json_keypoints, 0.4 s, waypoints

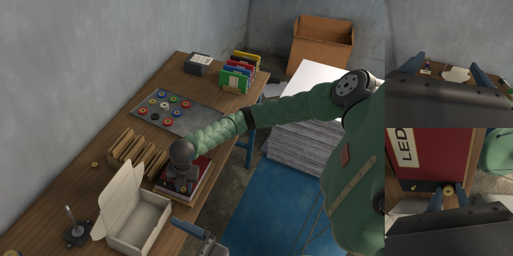R 631 -140 63, 0 -1 -100, -100 9 0, 33. L 629 323 506, 88 -48 -7, -47 -88 12, 110. Base. Camera 543 626 1116, 5 -72 -69, -100 -6 -1
{"right": {"points": [631.9, -138.8, 183.1, 657.6, -142.1, 63.0, 605.0, -137.4, 63.2]}, "left": {"points": [524.1, 380.7, 515.2, 598.9, 266.5, 514.4, 659.5, 380.4, 498.6]}, "base": [0.0, 0.0, 0.000]}

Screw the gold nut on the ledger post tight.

{"right": {"points": [632.1, -139.6, 183.8, 650.9, -121.4, 63.7, 613.6, -158.7, 63.8]}, "left": {"points": [524.5, 380.8, 515.1, 599.3, 266.7, 514.2, 659.9, 380.6, 498.4]}}
